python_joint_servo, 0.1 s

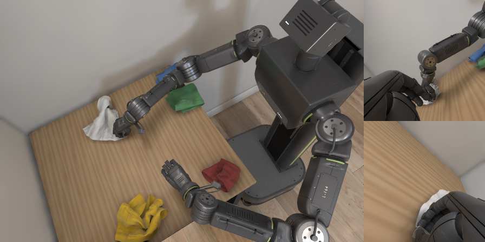R joints 59 24 -50 68 26 -72 43, 698 -206 830, 5 -5 -100, 98 -20 5, 4, tips 14 37 100, 17 51 103, 3 55 104, -11 54 102, -23 56 92. L joints 64 47 -62 93 121 -45 -47, 550 75 950, 8 -53 -84, -27 80 -53, 39, tips 12 -14 105, 18 -65 106, 3 -65 106, -11 -66 102, -23 -68 92. Torso joints 637. Base. Camera 567 368 1802, -11 -48 -87, -92 38 -9
right.servo_j([1.032, 0.424, -0.869, 1.187, 0.447, -1.251, 0.744])
right.gripper.move(0.004)
right.move_thumb(0.014, 0.037, 0.100)
right.move_index(0.017, 0.051, 0.103)
right.move_middle(0.003, 0.055, 0.104)
right.move_ring(-0.011, 0.054, 0.102)
right.move_little(-0.023, 0.056, 0.092)
left.servo_j([1.123, 0.818, -1.084, 1.630, 2.118, -0.793, -0.828])
left.gripper.move(0.039)
left.move_thumb(0.012, -0.014, 0.105)
left.move_index(0.018, -0.065, 0.106)
left.move_middle(0.003, -0.065, 0.106)
left.move_ring(-0.011, -0.066, 0.102)
left.move_little(-0.023, -0.068, 0.092)
torso.move(0.637)
base.move(0.000, 0.000, 0.000)

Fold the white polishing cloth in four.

right.servo_j([1.031, 0.420, -0.874, 1.174, 0.431, -1.232, 0.748])
right.gripper.move(0.000)
right.move_thumb(0.017, 0.057, 0.089)
right.move_index(0.017, 0.039, 0.099)
right.move_middle(0.003, 0.048, 0.102)
right.move_ring(-0.011, 0.051, 0.102)
right.move_little(-0.023, 0.053, 0.092)
left.move_index(0.018, -0.066, 0.106)
